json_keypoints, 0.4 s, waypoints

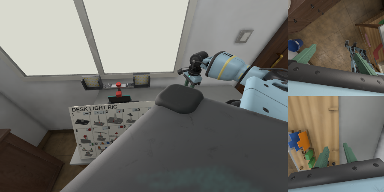R 211 -662 1000, 0 -1 -100, 82 -57 1, 42. L 347 479 1215, 0 0 -100, 0 -100 0, 110. Base. Head -49 43. Camera 77 -62 1441, 48 -55 -68, -75 -66 0
{"right": {"points": [210.9, -660.9, 1120.3, 185.9, -644.0, 1000.2, 236.5, -679.3, 1000.5]}, "left": {"points": [346.8, 478.4, 1334.9, 347.2, 413.6, 1214.8, 347.0, 543.6, 1215.0]}, "base": [0.0, 0.0, 0.000], "head": [-0.851, 0.751]}

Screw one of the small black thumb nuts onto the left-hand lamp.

{"right": {"points": [111.2, -741.9, 1047.2, 84.3, -726.4, 927.3, 136.8, -758.8, 927.2]}, "left": {"points": [346.9, 478.3, 1335.0, 347.1, 413.5, 1214.9, 346.9, 543.5, 1215.2]}, "base": [0.0, 0.1, 0.000], "head": [-0.849, 0.751]}
